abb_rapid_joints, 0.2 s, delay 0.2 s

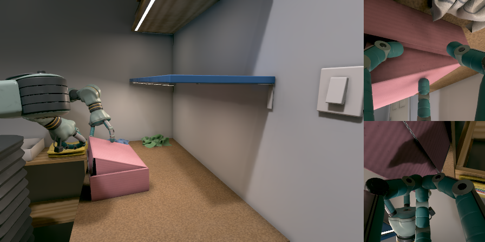R joints 97 7 -99 127 -158 75 152, 394 166 137, 41 61 -68, -81 58 3, 0, tips 0 -10 143, 5 1 143, -6 0 143. L joints 88 66 -84 117 -115 81 93, 488 273 112, 30 -30 -90, 45 88 -15, 64, tips 0 41 147, 34 -20 146, -34 -21 146. Torso joints 266. Base. Camera 584 -784 385, 23 96 -17, 97 -23 1
T_ROB_R: MoveAbsJ [97.2,6.7,-99.4,127.4,-158.2,75.1,151.7], vmax, fine, tool0;
T_ROB_R: g_MoveTo 0.0;
T_ROB_R: Set_thumb [0.0,-10.5,142.9];
T_ROB_R: Set_index [5.1,0.7,142.5];
T_ROB_R: Set_middle [-6.4,-0.3,143.0];
T_ROB_L: MoveAbsJ [87.9,66.4,-84.2,117.1,-114.9,81.0,92.9], vmax, fine, tool0;
T_ROB_L: g_MoveTo 64.3;
T_ROB_L: Set_thumb [0.0,41.0,146.5];
T_ROB_L: Set_index [34.2,-19.6,146.4];
T_ROB_L: Set_middle [-34.3,-20.9,146.5];
Set_torso [265.9];
Set_base [0.0,0.0,0.0];

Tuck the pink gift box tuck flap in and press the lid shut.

T_ROB_R: MoveAbsJ [99.3,7.2,-98.1,126.9,-153.0,74.2,149.0], vmax, fine, tool0;
T_ROB_R: Set_thumb [0.0,-6.9,141.0];
T_ROB_R: Set_index [-1.2,-2.9,138.4];
T_ROB_R: Set_middle [1.2,-3.4,138.6];
T_ROB_L: MoveAbsJ [87.7,66.2,-84.5,117.0,-115.4,80.9,93.0], vmax, fine, tool0;
T_ROB_L: g_MoveTo 60.3;
T_ROB_L: Set_thumb [0.0,40.4,146.6];
T_ROB_L: Set_index [36.2,-19.5,147.4];
T_ROB_L: Set_middle [-27.3,-16.9,145.5];
Set_base [0.1,0.0,0.0];
